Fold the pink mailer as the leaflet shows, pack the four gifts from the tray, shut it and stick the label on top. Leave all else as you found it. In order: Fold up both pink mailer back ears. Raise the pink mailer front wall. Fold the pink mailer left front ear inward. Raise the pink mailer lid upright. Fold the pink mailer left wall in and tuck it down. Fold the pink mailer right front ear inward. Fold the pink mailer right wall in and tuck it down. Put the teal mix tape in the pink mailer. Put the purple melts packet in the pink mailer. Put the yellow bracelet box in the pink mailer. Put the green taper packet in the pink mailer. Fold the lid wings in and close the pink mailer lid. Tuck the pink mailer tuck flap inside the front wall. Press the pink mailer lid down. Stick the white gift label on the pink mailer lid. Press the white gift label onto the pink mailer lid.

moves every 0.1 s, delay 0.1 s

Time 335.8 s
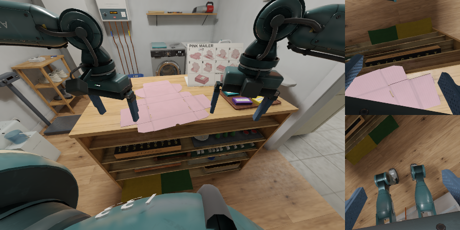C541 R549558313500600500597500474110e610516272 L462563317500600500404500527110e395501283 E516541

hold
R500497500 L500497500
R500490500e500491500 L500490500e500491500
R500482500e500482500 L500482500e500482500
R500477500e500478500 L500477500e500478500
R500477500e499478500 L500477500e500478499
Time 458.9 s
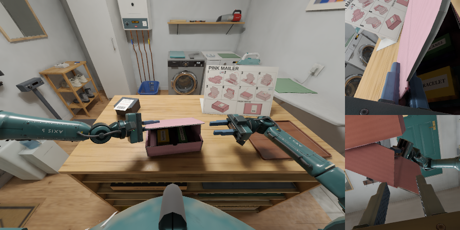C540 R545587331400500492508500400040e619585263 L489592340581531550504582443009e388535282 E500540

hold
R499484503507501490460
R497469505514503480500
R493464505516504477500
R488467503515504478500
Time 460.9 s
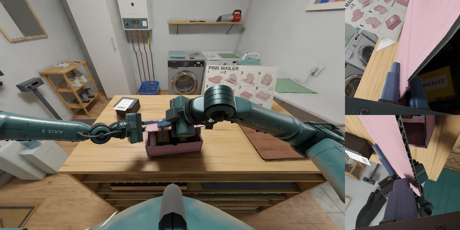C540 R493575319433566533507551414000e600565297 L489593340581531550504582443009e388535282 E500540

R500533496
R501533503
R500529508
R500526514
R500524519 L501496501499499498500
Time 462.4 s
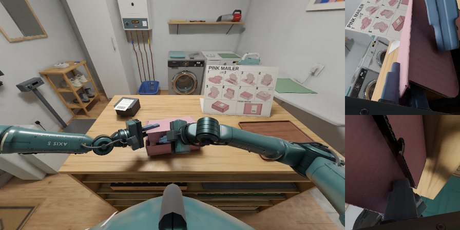C540 R493599322433566533507550414000e601578290 L489597338580520557503593464009e387545281 E500540

R509491488 L501506495505501500500e500512498
R516485487499500499500 Le500506499
R520481496493502495500e510477505 L500502498
R521480508487504490500
R521479513484504488500
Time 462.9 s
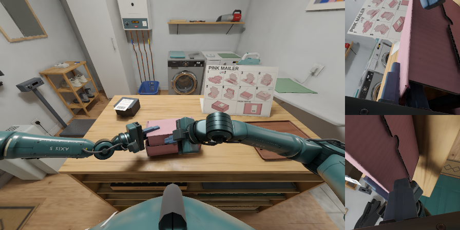C540 R500592318437572529508543410000e606573289 L489598337580518557501595469009e387549280 E500540

R520481513484504489500
R512491516491502493500
R503504519
R498510520
R498510519500500500500
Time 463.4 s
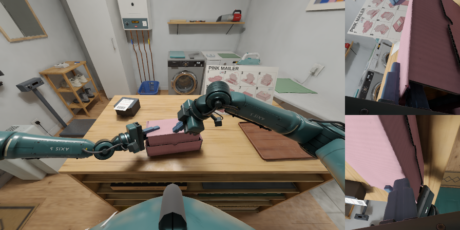C540 R507588327448584518509526404000e604563295 L490599337580517557501595469009e387549280 E500540

R499506512
hold
hold
hold
hold
R499501504500497500500 L500502500500500499517
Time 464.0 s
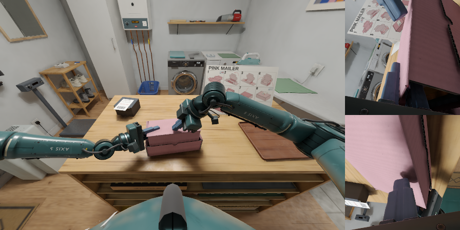C540 R506590331448584518509526404000e602564296 L490599337580517557501595469009e387549280 E500540

R498502508500493500500 L497501499
L487500494
R500500502500498500500 L476497489
L471496486
L470496487e480499465
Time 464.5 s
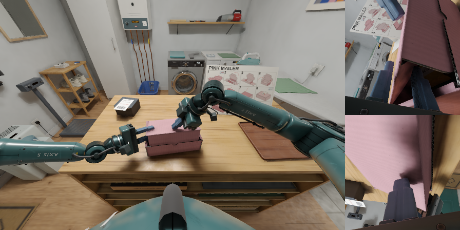C540 R506590333447584514515526405000e601564297 L482598334580517557502595469026e383549274 E500540

L470497487
R500502499 L472498488
R500506498 L484499493
R500511496 L496500498
R500513496 L500500500
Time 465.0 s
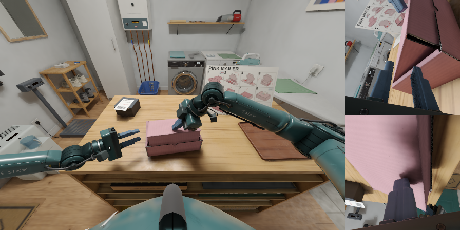C540 R506592333447584515515526405000e601564297 L469597328580517557502595469026e375547259 E500540

R500513496
R500514496
R500516497
R501517497
R501515498
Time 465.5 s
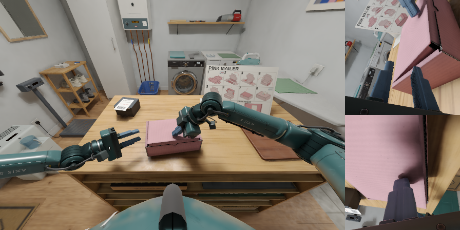C540 R506599331447584515515526405000e602568294 L469597328580517557502595469026e375547258 E500540

R500511499
R501505499
R505492500
R510480501
R511472503
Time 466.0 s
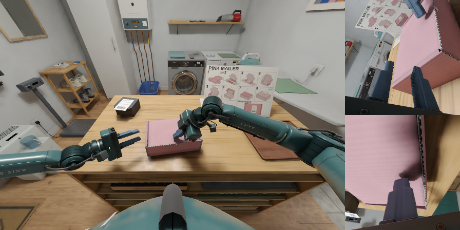C540 R508600330447584514515526405000e603569293 L469597328580517557502595469026e375547258 E500540

R510474502
R506484501
hold
hold
hold
R500498500 L500498500
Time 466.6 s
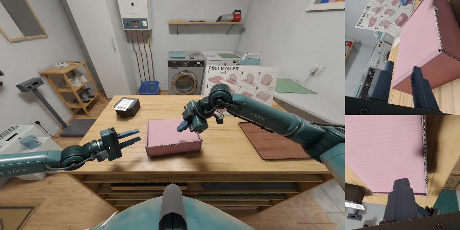C540 R511592331447584514515526405000e606564293 L469597328580517557502595469026e375547258 E500540

R500492500e500491500 L500492500e500494499
R500484500e500483500 L500484500e500485500
R500478500e500478501 L500478500e500479500
R500476500e500478501 L500475500e499479498
R500477500e500479501 L500477500e499480498
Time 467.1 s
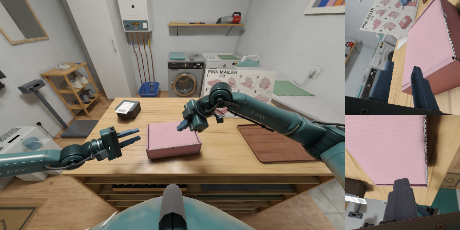C540 R511590331447584515515526405000e606565293 L470596328580517557502595469026e374548258 E500540

R500481500e500481500 L500482500e500482500
R500482500e500482500 L500482500e500482500
R500482500e500482500 L500482500e500481500
R500482500e500482500 L500482500e500482501
R500485500e500484499 L500485500e501483502
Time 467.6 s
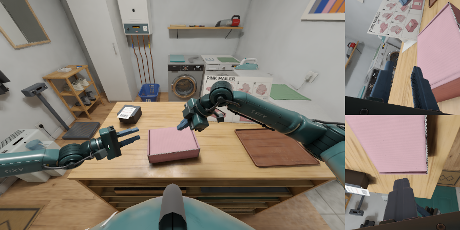C540 R511590331447584514515526405000e606564294 L469595328580517557502595469026e374547257 E500540

R500492500e500489498 L500492500e501488503
hold
hold
hold
hold
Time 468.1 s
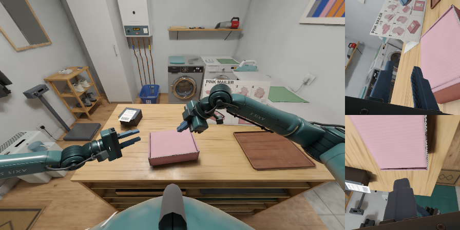C540 R511592331447584514515526405000e606564293 L469597328580517557502595469026e375547258 E500540

R516503510499500501500 L485506513501499500500
R531507521497500503500 L470513526501498501500
R537509525497499503500 L466516530501497502500e502500505
R537510525497499503500 L465516531502497502500e502506504
R536509524497499503500 L465515530502497502500
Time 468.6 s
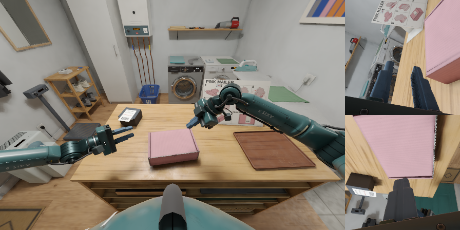C540 R524595340444582511515523404000e611565289 L457603339578518560501596471026e375547259 E500540

R536509524497499503500 L465515530501497502500
R537509524497500503500 L465515531501497502500
R537509524497500503500 L465516531502497502500
R537508524498499503500 L464516530502496502500
R533508522498499503500 L465516530501496503500
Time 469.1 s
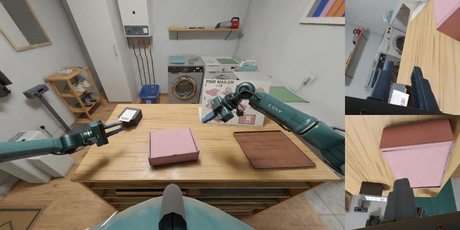C540 R544599354439579506515519403000e614566286 L437611356574518565499597474026e378549267 E500540

R520505513 L465516530501497503500
L466516530502497502500
L472517532502497502500
R499500500 L480518534501497502500
L499518533
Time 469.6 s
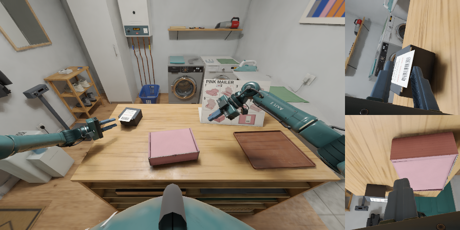C540 R551601358437577504515518403000e613566287 L420620373570520569496597476026e387557278 E500540

L515516529
L518511521
L513505513
L507502507
hold
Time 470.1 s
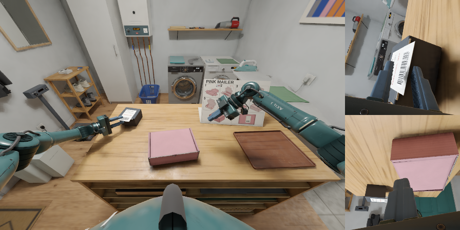C540 R551601358437578505515518403000e613566287 L426626384569520569496597476026e401567289 E500540

hold
hold
L499500500500499500474
hold
hold
hold
